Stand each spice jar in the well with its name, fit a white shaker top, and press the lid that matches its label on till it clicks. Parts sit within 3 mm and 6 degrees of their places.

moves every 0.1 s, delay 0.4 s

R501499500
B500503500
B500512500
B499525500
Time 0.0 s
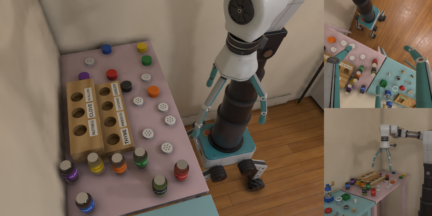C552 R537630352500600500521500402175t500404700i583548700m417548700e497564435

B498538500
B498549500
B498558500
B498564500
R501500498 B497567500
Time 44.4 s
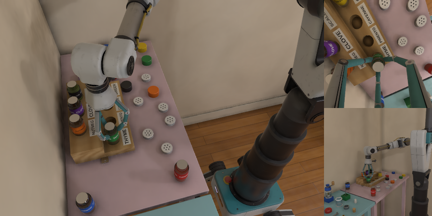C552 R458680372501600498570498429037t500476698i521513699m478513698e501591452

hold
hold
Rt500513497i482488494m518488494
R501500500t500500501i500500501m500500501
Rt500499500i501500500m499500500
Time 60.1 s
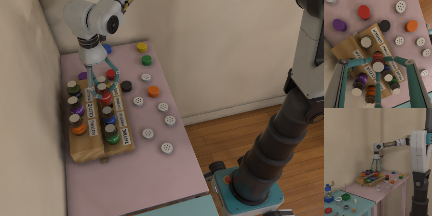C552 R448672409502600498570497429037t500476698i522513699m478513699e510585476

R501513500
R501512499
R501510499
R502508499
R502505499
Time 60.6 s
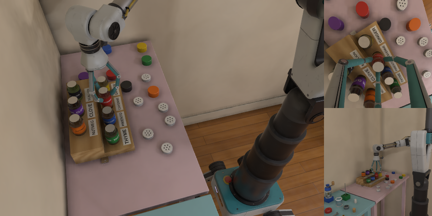C552 R448678409502600498570497429037t500476698i522513699m478513699e510588475

hold
hold
Rt500519494i472485489m528484488
R501500499t500507498i490495497m510494497
Rt500499500i501500500m499500500
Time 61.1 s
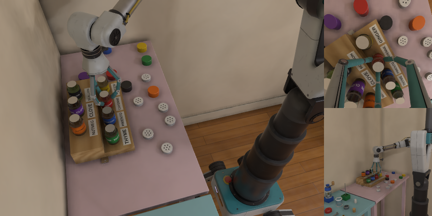C552 R448681408502600498570497429037t500476698i522513699m478513699e510589474

R501499500t500499500i501501500m499501500
Rt500498500i501501500m499501500
R501497500t500498500i501501500m499501500
R502487499t500494500i505503500m495503500
R502476500t500494501i506503500m494503500e501488504
R505464504t500495501
R511461510t500498501i500500501m500500501
R522471523t500505500i492495499m509495499
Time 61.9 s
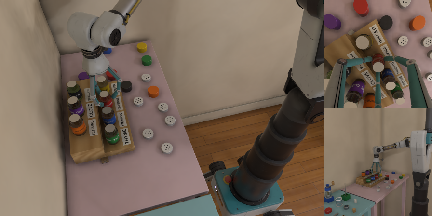C552 R448681409502600498570497429046t500471698i525515699m474515699e510589474

R532486536t500501500i499499500m501499500
R539503546501500500500t500508499i491495498m509495498
R542515549t500498501i503502501m496502501
R543524549501500501500i503502501
R543528548m495503501
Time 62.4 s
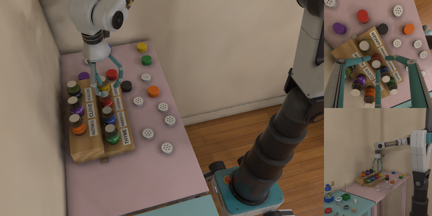C552 R453670414501600498570498429045t500469699i525514699m475514699e515584482

R543530547t500499500
R542531546
R539531544501500500500
R536530540
R528524531
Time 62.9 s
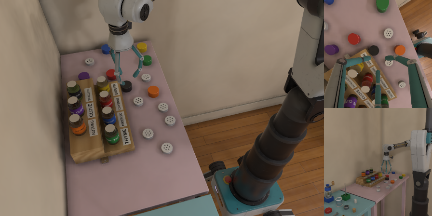C552 R470678434500600499570499428052t500468700i528516700m472516700e532585499

R520519522
R511511512
hold
hold
hold
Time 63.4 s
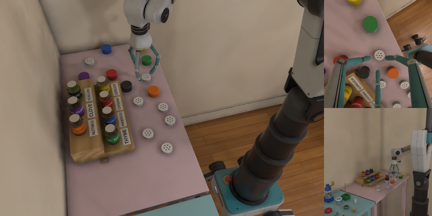C552 R483690449500600499570500428052t500468700i528516700m472516700e545585508

hold
R501504500
R500509501
R501514501e497502498
R501514500t500503500i497498500m503499500e495501497
R501511499t500509500i493496500m507496500
R501507499t500503500i499499500m501499500
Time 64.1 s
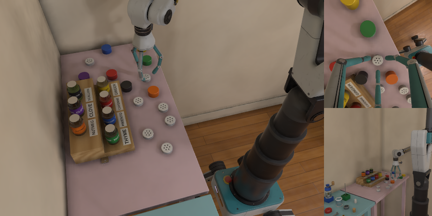C552 R484692450500600500570500428052t500468700i528516700m472516700e546585508

Rt500508498i491494498m509494498
Rt500503500i498499500m502499500
Rt500504500i496498500m504498500
Rt500505499i493496498m507496498
Rt500514495i481489493m519488493
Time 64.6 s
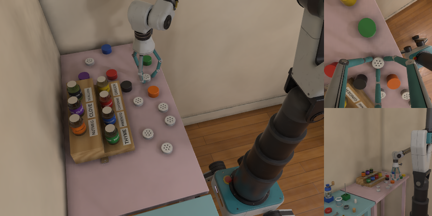C552 R484697450500600500570500428042t500474700i524514700m476514700e545586508

Rt500523491i470483487m530482487
R500494499t500523492i470483488
R498485497i471483488m530482487
R490473493t500521493m530481487
R480462486
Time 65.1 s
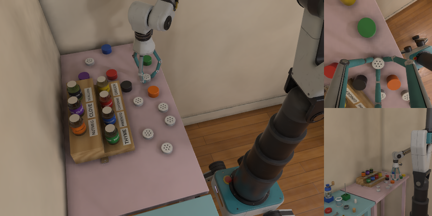C552 R484697451500600500570500428033t500478698i520512699m479512699e545586508

R470456480
R462456475500500499500
R457459472
R453462470499500499500
R451465468
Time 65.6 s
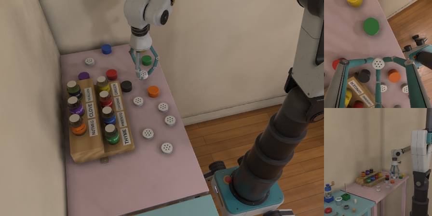C552 R478688448500600500570500428033t500479698i519512698m480513699e542584506

R450468467e461496466
R451472468e462494464
R454478469500499500500
R461486474
R473497481
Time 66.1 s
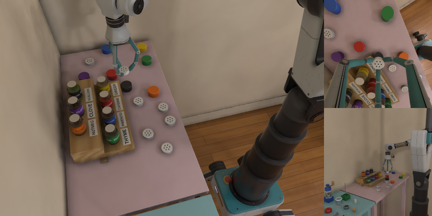C552 R459673437501600499570498428033t500479698i519512698m480513699e528583496

R484503489500500500500
hold
hold
hold
R501499499
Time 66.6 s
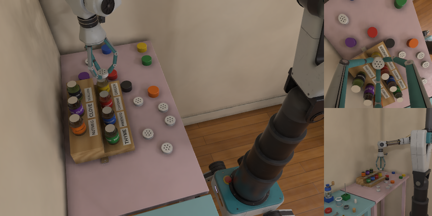C552 R444669427502600498570497429032t500479698i519512698m480513699e516583484

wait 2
R501503500499500501500
R501507500
R501511500t500520494i471484488m530480487
R501512500
R501512499
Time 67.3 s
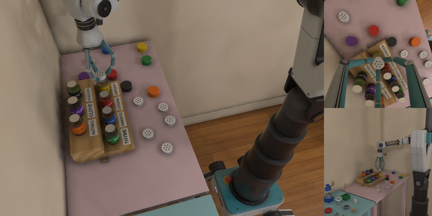C552 R444670427502600498570497429032t500479698i519512698m480513699e515583483

R502510499
R502508499
R501506499
hold
hold
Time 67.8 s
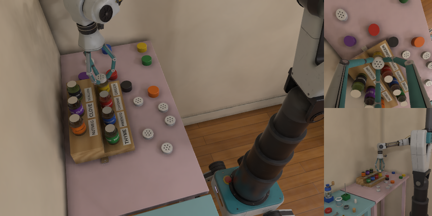C552 R443675427501600497570497429033t500478698i519512698m479512699e516585483

hold
Rt500510497i485491495m516490494
R502500499t500499500i500500501m500500501
Ri501500500m499500500
Rt500499500i501501500m499501500
Rt500499500i501501499m499501499
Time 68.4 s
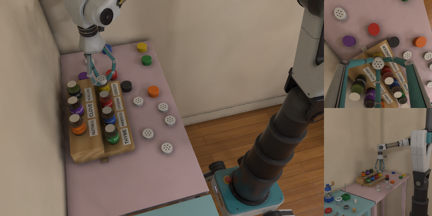C552 R443676427501600497570497429035t500477698i520513699m478512699e516586483

Rt500498500i502501500m498501500
Rt500493500i506503500m495503500
Rt500493501
hold
Ri502501501
R501498500
hold
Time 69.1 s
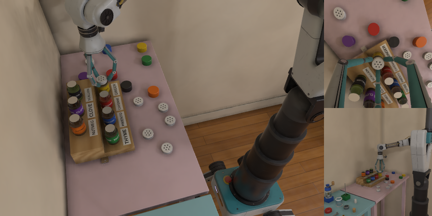C552 R444677427501600497570497429045t500471698i524515699m474515699e516586483

hold
R501497499
R501492499
R501483499
R499478504
R495478513
R489486526e504493506
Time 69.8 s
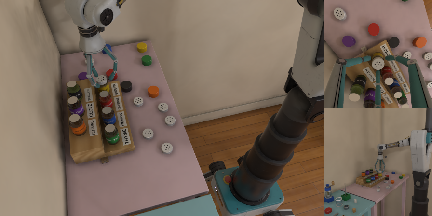C552 R443676427501600497570497429052t500468699i528517700m472516699e516586483

R481498540e504497505
R476508550e503501503
R473515555501500501500e501506500
R473519557e499507497
R473521558502500501500
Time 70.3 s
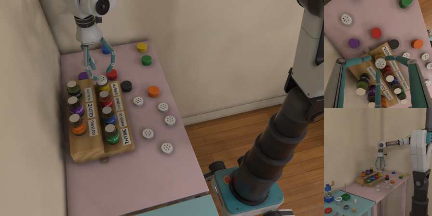C552 R440670434501600497570497429052t500468699i528517700m472516699e517583485

R474522557
R474524556502500501500
R476525553
R478528548
R482526538
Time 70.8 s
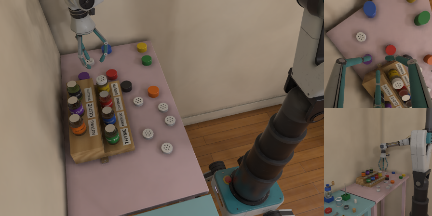C552 R429678457501600498570498429052t500468699i528517700m472516699e516585483

R489524526
R495517514
hold
R501502501501501501500
hold
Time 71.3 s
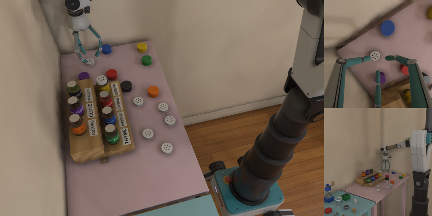C552 R421689475501600499570498429052t500468699i528517700m472516699e511592474

hold
hold
R503498499
hold
R503501499
